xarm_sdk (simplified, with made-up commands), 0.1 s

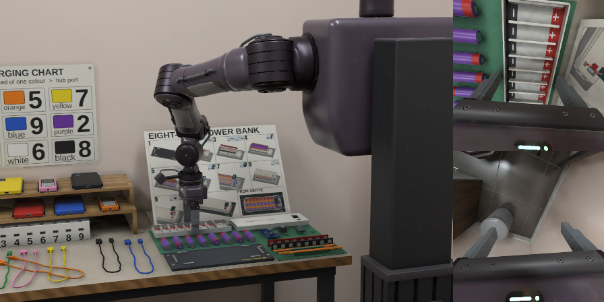R 559 -332 174, 0 0 -100, 90 44 0, 110. L 573 292 21, 0 0 -100, 100 0 0, 94. Base. Camera -1245 680 576, 95 -26 -18, -27 -96 -1
right.set_servo_cartesian([559.2, -332.0, 173.7, 179.8, -0.1, 115.8])
right.set_gripper_position(850)
left.set_servo_cartesian([572.5, 291.8, 20.9, -179.8, -0.1, 89.8])
left.set_gripper_position(726)
base.move(0.0, 0.0, 0.0)

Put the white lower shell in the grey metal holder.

right.set_servo_cartesian([559.1, -332.1, 173.7, 179.8, -0.1, 115.8])
left.set_servo_cartesian([572.8, 291.4, 21.4, -179.9, -0.1, 89.8])
left.set_gripper_position(525)
